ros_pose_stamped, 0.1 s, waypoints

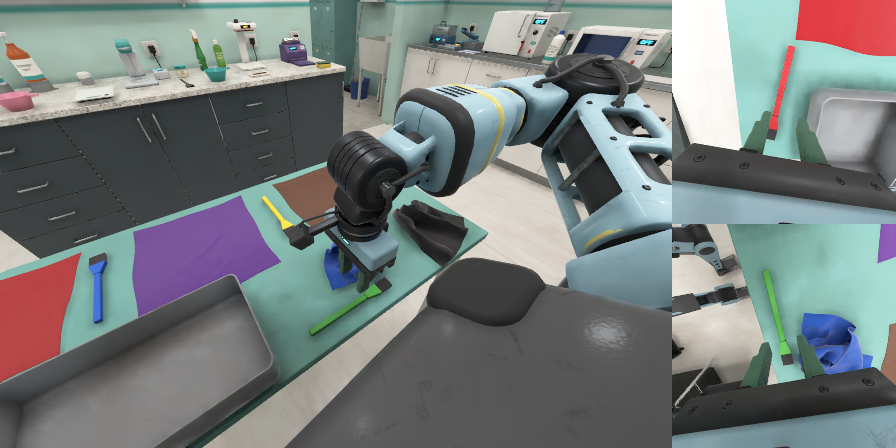R 358 -230 912, 1 1 -100, 100 -7 1, 36. L 535 499 915, 0 -1 -100, -25 -97 1, 36. Base. Head -40 44. Camera 194 -53 1264, 56 -46 -69, -64 -77 0
right_pose: {position: {x: 0.3580, y: -0.2297, z: 0.9125}, orientation: {x: 0.733, y: 0.680, z: 0.005, w: 0.001}}
right_gripper: {position: 0.0363}
left_pose: {position: {x: 0.5353, y: 0.4986, z: 0.9147}, orientation: {x: 0.992, y: -0.126, z: 0.000, w: 0.006}}
left_gripper: {position: 0.0362}
base: {forward: 0.0000, left: 0.0000, turn_left: 0.000}
head: {pan: -0.693, tilt: 0.761}

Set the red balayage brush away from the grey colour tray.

right_pose: {position: {x: 0.3574, y: -0.2293, z: 0.9104}, orientation: {x: 0.735, y: 0.678, z: 0.005, w: 0.001}}
left_pose: {position: {x: 0.5353, y: 0.4991, z: 0.9111}, orientation: {x: 0.992, y: -0.125, z: 0.001, w: 0.005}}
